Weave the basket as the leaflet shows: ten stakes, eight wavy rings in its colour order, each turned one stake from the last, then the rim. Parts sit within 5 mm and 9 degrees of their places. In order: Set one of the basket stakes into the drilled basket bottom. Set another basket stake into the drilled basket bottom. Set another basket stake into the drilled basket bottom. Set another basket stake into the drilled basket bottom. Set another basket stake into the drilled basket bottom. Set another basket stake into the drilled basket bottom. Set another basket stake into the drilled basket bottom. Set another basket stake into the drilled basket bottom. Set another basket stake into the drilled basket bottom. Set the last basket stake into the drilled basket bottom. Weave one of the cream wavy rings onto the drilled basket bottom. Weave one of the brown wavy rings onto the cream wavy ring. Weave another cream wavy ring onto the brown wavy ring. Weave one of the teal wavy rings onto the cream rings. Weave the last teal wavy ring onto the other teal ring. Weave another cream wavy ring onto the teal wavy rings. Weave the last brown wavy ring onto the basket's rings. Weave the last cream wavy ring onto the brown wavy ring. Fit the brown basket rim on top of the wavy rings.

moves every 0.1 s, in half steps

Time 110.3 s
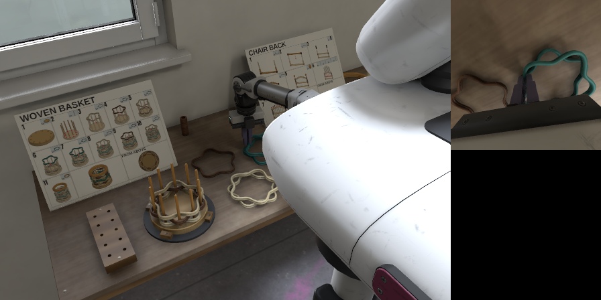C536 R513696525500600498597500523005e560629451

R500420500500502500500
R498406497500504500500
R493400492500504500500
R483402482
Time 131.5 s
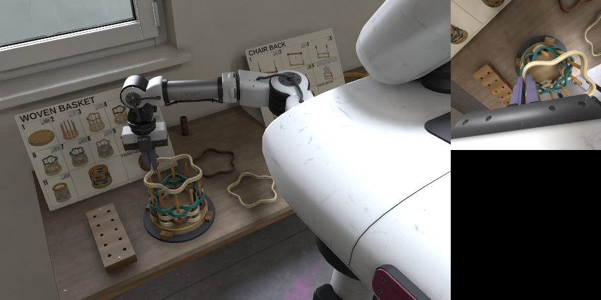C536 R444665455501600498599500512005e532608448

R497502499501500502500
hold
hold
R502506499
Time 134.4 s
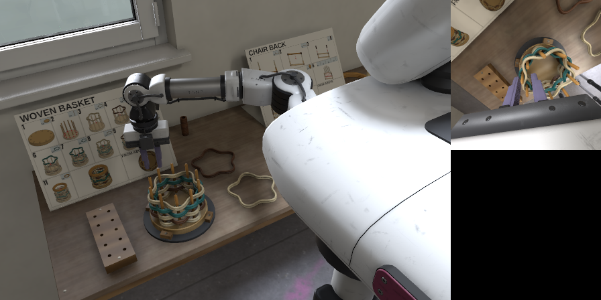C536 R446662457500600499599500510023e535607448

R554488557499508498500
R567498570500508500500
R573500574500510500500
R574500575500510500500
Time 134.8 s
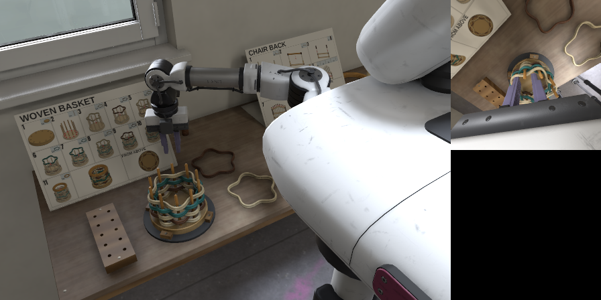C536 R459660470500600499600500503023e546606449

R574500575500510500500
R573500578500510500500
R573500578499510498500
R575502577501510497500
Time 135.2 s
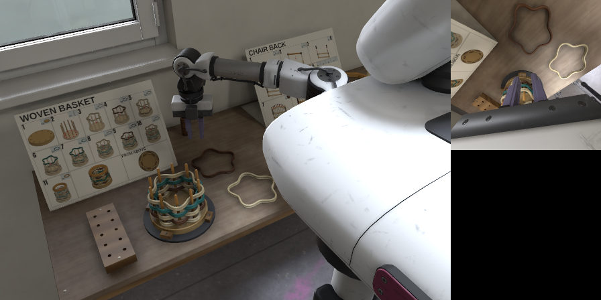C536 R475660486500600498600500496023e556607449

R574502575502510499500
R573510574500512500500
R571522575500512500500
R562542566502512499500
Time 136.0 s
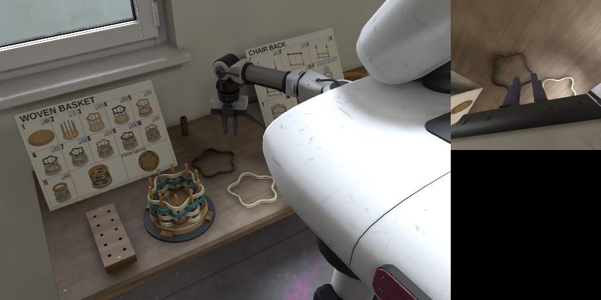C536 R499676510500600498598500480023e564618450

R502592503502508499500
R500578500502506499500
R500558500500504500500
R500534500
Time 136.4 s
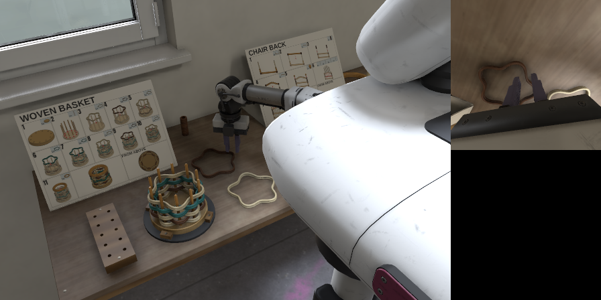C536 R500695511501600498597499474023e564626451

R499514498
hold
hold
hold
R501512502
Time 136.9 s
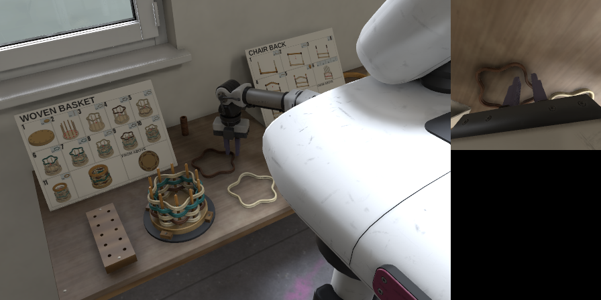C536 R500697511500600498597499474023e564627451

R501522502
R500528500500502500500
R500524500
R500514500
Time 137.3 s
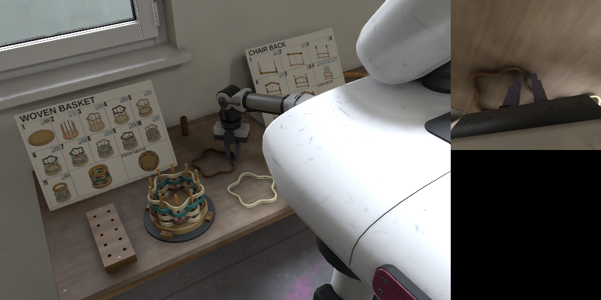C536 R500702511500600498596499473023e563630451

hold
hold
R500500500500500500477
hold
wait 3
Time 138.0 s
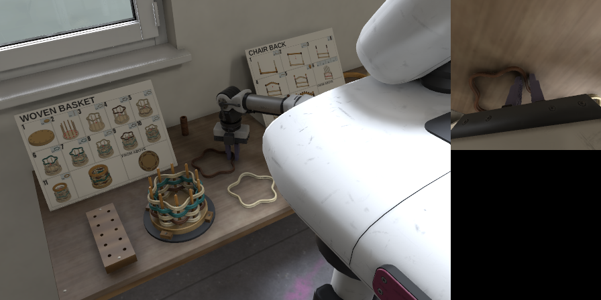C536 R500703511500600498596499473010e563630451

hold
hold
hold
R500496500
R500480500
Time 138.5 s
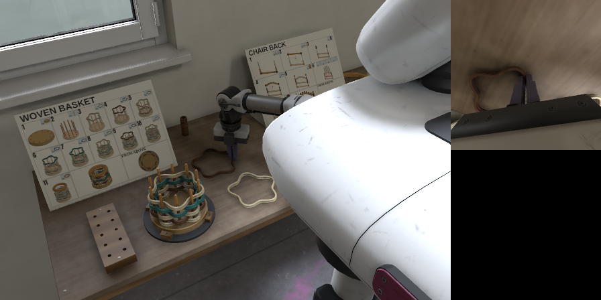C536 R500703511500600498596499473005e563630451

R500456500
R500430500500502500500
R499410498500504500500
R498398497
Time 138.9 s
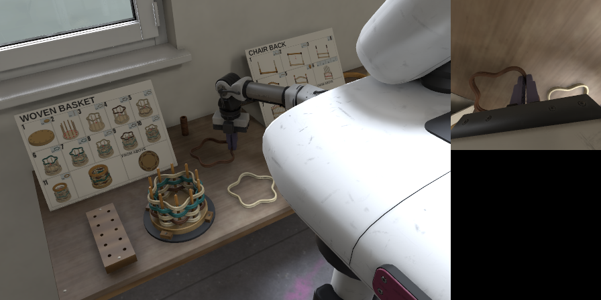C536 R500689511500600499596499472005e564623451

R497396490500504500500
R489402472500506500500
R480414452
R473434431498504501500
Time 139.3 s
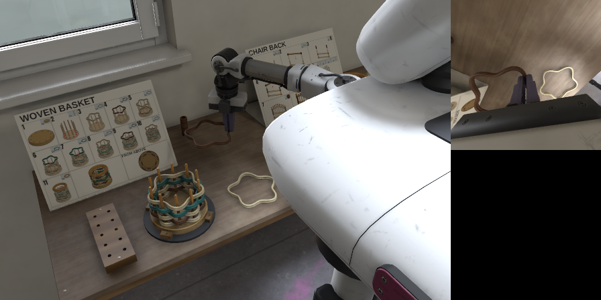C536 R497668505500600499595500469005e566612449

R467456416498504501500
R463480406498504501500
R461492401498504501500
R461500398497504499500
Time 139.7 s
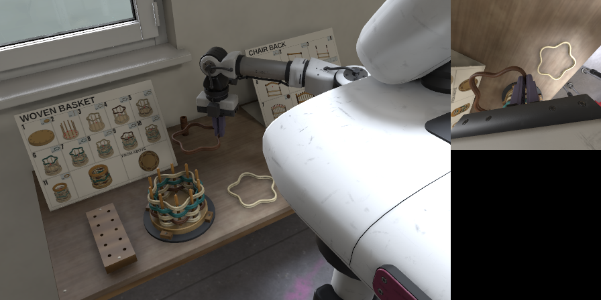C536 R490662486500600499594500466005e570606447

R461502401498504501500
R461502401498504501500
R461500401498504501500
R463502404
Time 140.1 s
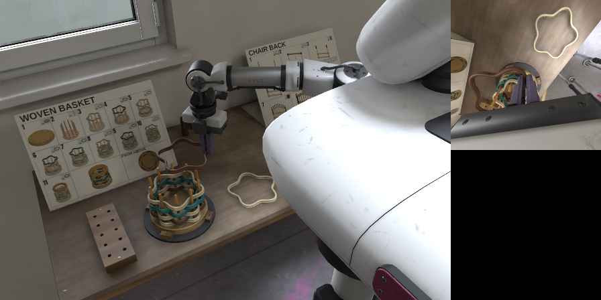C536 R481662465500600499593500463005e568604447

R466504414500502500500
R475512438500502500500
R487518464
R494516485
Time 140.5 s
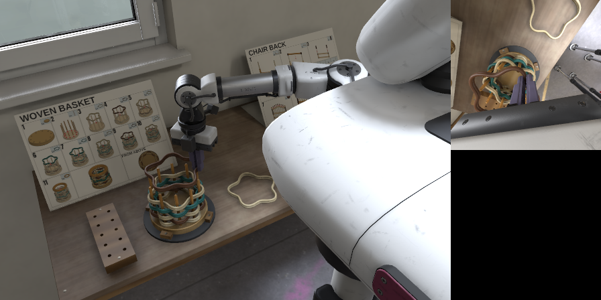C536 R476664451500600499593499462005e565603447

hold
hold
hold
R500508500500502500500
R500516500
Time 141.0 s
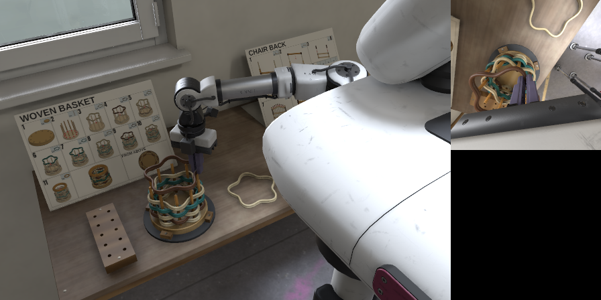C536 R475665451500600499592499462005e564604448

R500520500
R498522501
R498528501
R500532500
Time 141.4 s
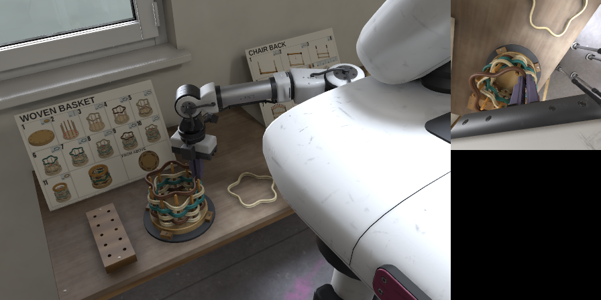C536 R475671451500600499592499462005e564606448

R500528500
R500522500
hold
hold
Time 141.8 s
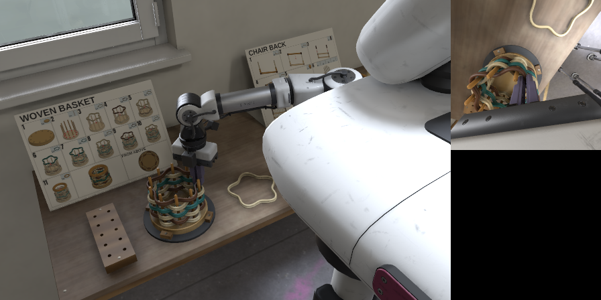C536 R475675451500600499592499461005e564608449

R500500500
hold
R500500500500500500518
hold
hold
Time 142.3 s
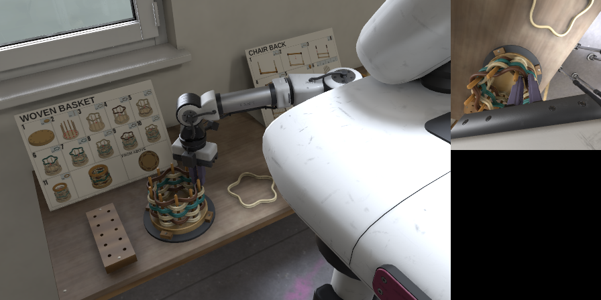C536 R475675451500600499592499461019e564608449

hold
R500496500
R500480500
R501462502
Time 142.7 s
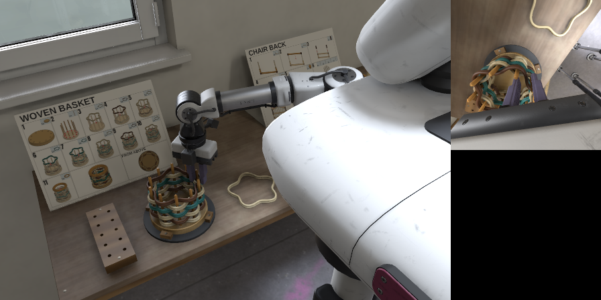C536 R475672451500600499592500462023e564607449

R502444503
R507436508
R519450522
R532472537
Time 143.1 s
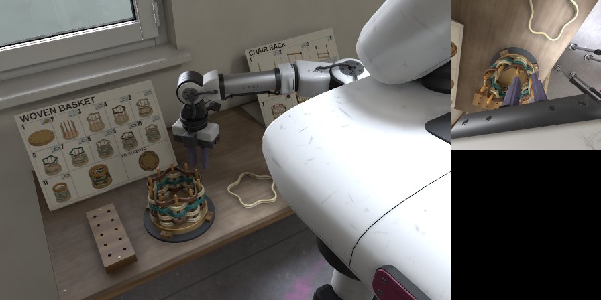C536 R478661454500600499592500462023e566602447

R547488556
R560496570
R565502576
R566508578
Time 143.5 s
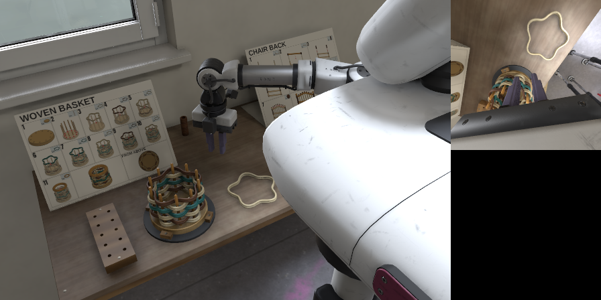C536 R491661468500600499592500462023e575603445

R564522574
R559538568
R547558556
R537574541
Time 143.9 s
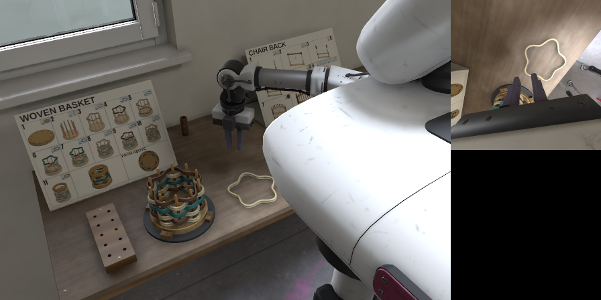C536 R502670482500600499592500462023e582609444

R521584525
R511590512
R504590503
R500584500
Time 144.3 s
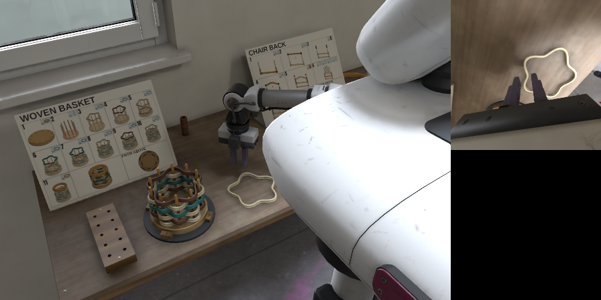C536 R504689484500600499592500461023e584618445

R499564498
R500544500
R500520500
hold
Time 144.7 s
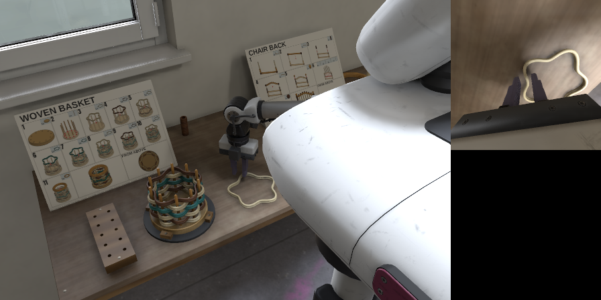C536 R504697484500600499592500461023e583623446

R500500500
hold
R500502500
R500512500
R500522500
R500526500500498500500
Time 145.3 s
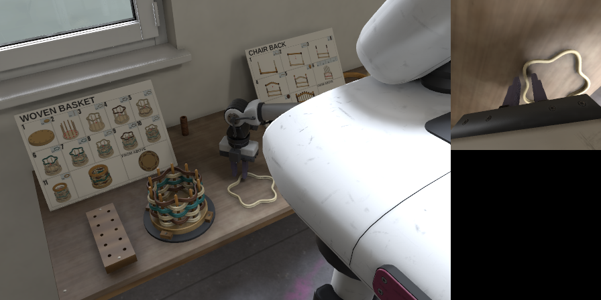C536 R504700484500600499592500461023e583625446

R500522500
R500514500
hold
hold
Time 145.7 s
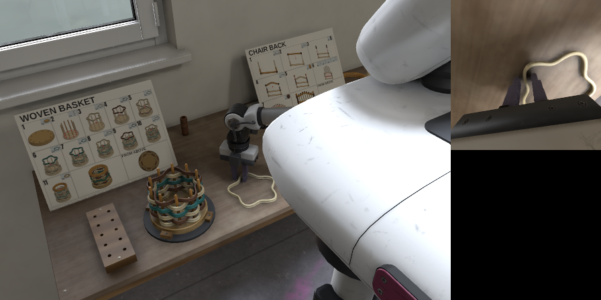C536 R504703484500600499593500462023e583626446

hold
R500500500500500500477
hold
hold
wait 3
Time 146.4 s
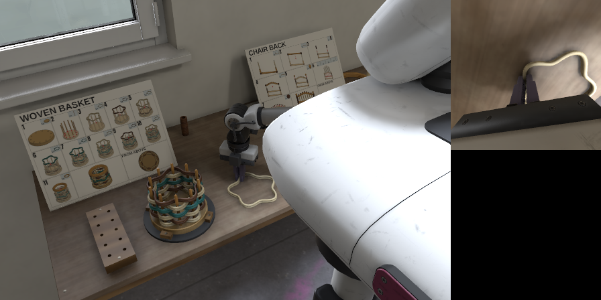C536 R504703484500600499593500462006e583626446

R500488500
R500468500500498500500
R500442500500494500500
R500416500499490498500
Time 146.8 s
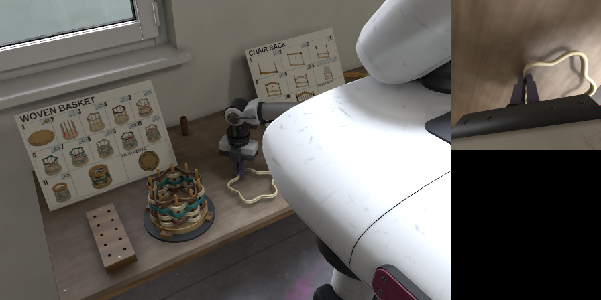C536 R504696484500600499593500464005e583623446

R497400499499486498500
R494394497500484500500
R481398490498484501500
R462404480498482501500
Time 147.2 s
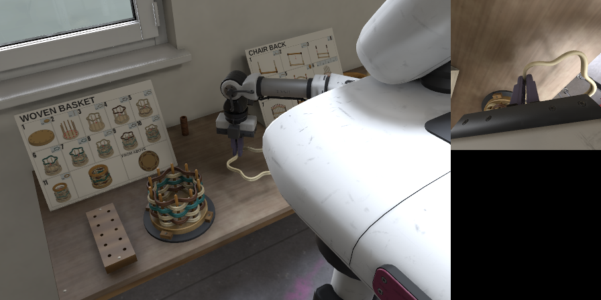C536 R503674483500600499597500475005e583612445

R438424471500480500500
R419448461500480500500
R407470456500482500500
R403488453500484500500
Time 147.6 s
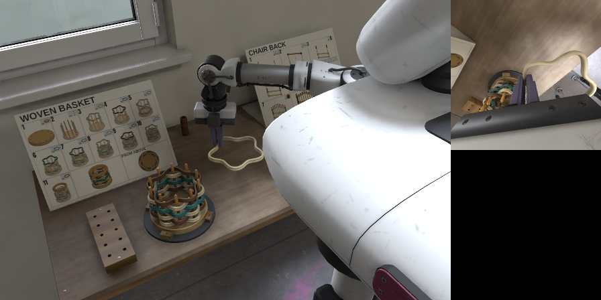C536 R487662476500600499599500489005e571606447

R402498452500484500500
R402500452500484500500
R402500452500484500500
R402500452501484502500
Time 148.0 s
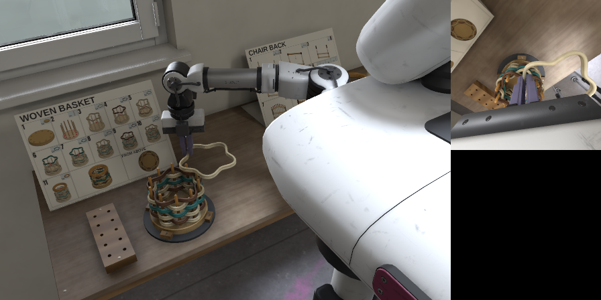C536 R468662467501600498600499499005e553606449

R405500452501486502500
R408502455501488502500
R425508464500490500500
R452516476500492500500
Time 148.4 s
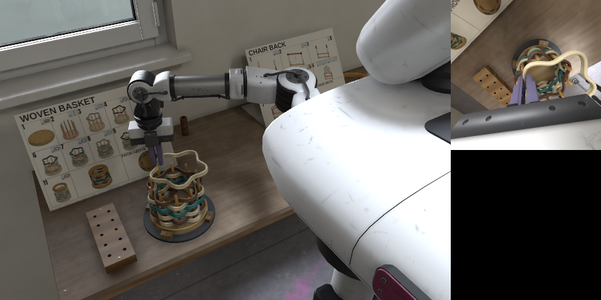C536 R447662456501600499599499510005e535607448

R477518488
R493510495499498503500
hold
hold
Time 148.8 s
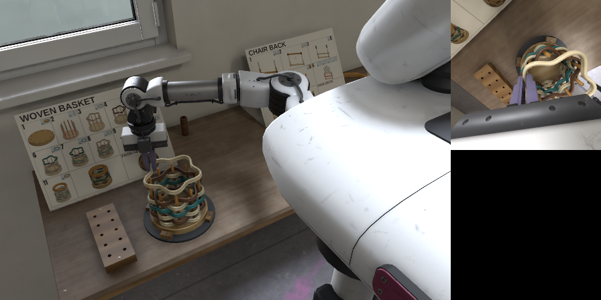C536 R444665455500600499599500512005e533608448

R501508502
R501516502
R501524502
R500526500
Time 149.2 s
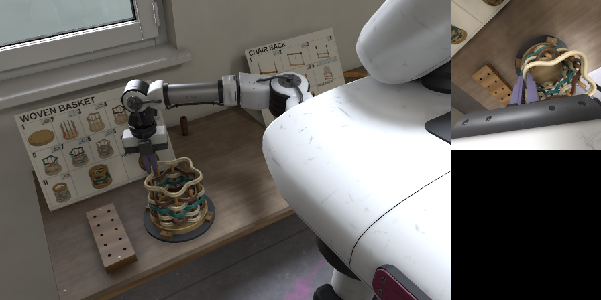C536 R444668455500600499599500512005e533610448

R502526499
R502524499
R500516500
hold
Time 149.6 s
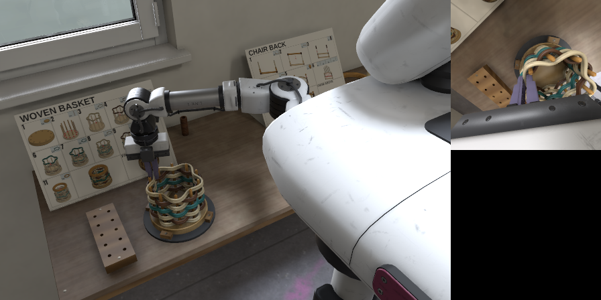C536 R444673455500600498599500512005e533612449

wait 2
R500498500500500500540
R500498500500500500540
R500500500500500500540
R500500500500500500540
R500500500500500500540
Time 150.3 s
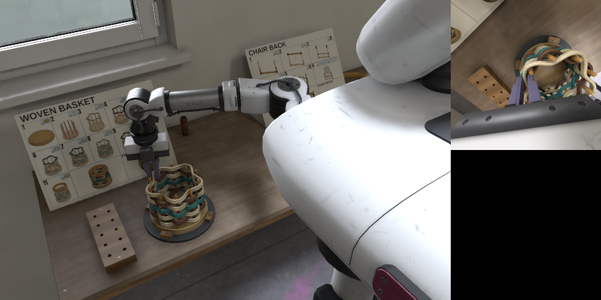C536 R444673455500600499599500512017e533612449

R500500500500500500533
hold
hold
hold
hold
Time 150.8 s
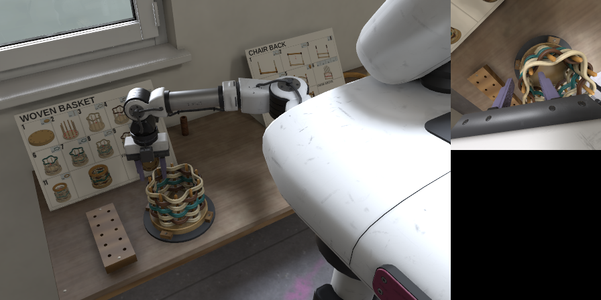C536 R444673455500600499599500512050e533612449

R500488500
R500466500
R500438500500494500500
R500414500500484500500
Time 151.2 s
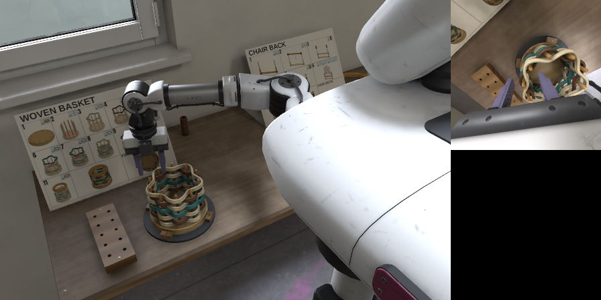C536 R444666455500600499599501514050e533609448

R500398500500478500500
R500390500499474498500
R500390500499474498500
R499396498500474500500
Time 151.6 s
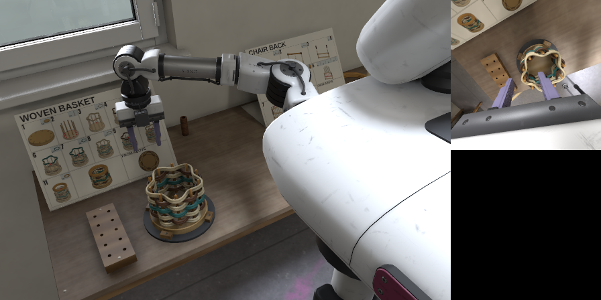C536 R444643455500600498595500532050e531599445

R500412500500476500500
R498434501500482500500
R498462501500490500500
R500484500
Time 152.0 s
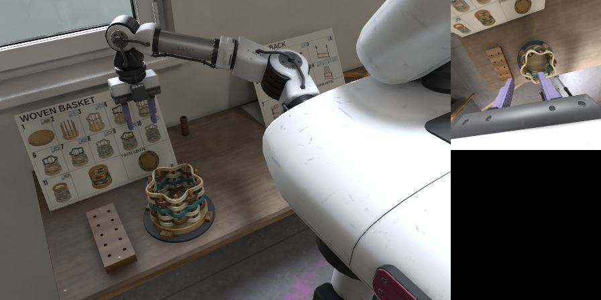C536 R444628455500600498590501544050e529593442

hold
hold
hold
B501499499
B504496497
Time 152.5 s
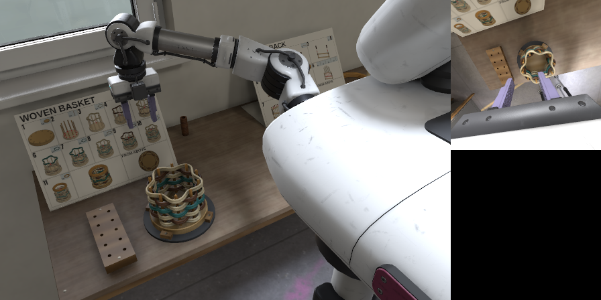C536 R444628455500600498590501544050e529593442

B508492493
B512487488
B517482484
B521478481
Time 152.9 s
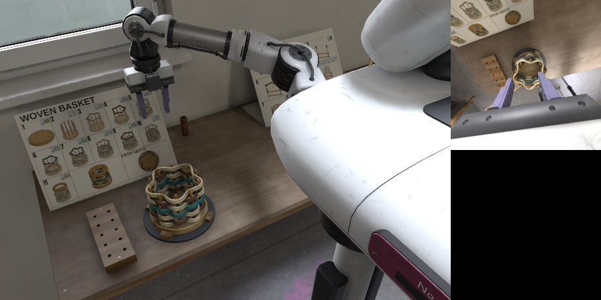C536 R452628468500600498591501541050e535593451

B524475478
B527471474
B530467471
B533464469
